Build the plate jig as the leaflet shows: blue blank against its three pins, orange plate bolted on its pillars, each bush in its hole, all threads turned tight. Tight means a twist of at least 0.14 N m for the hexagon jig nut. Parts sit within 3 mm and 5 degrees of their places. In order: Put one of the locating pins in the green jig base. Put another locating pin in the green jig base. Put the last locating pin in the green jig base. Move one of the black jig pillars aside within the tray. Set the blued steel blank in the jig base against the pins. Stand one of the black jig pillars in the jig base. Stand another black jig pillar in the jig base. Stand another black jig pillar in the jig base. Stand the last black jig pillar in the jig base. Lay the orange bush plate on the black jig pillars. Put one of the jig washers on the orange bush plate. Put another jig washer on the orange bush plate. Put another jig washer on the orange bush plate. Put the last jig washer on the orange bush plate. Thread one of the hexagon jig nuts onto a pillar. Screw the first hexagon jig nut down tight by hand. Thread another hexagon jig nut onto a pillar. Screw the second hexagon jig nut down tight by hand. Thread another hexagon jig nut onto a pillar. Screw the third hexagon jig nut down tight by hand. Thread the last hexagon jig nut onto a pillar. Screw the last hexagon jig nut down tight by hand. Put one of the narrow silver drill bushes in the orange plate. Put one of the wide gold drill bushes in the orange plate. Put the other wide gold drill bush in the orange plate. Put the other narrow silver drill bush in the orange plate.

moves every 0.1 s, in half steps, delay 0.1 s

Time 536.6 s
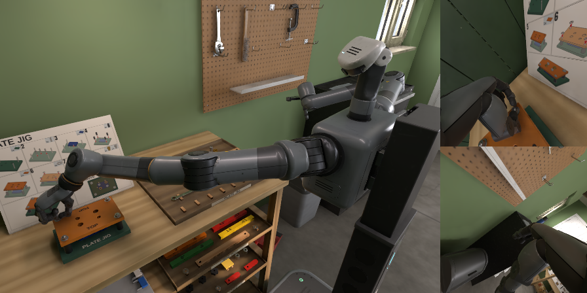C529 R617634603529593521527471592096t517487622i529606623m506607625r482607621e683580544 L373652411494600497589507545001t517467608i525443609m506456575r487460566e485596398

Lt500499499i500502499
Lt501492496i499508495m500500497r500500498
Lt502486493i499512491r500500497
Lm500500497r500500497
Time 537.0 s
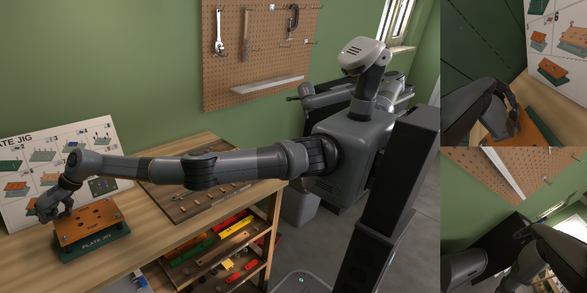C529 R617634603529593521527471592096t517487622i529606623m506607625r482607621e683580544 L372651410494600497589507545001t517467607i525444609m506456573r487460565e485596398

Lt502485493i499514491m500500497r500500497
Lm500500497r500500497
Lt503484492i499515490m500500497r500500497
Lt503483492i499516489m500500497r500500497
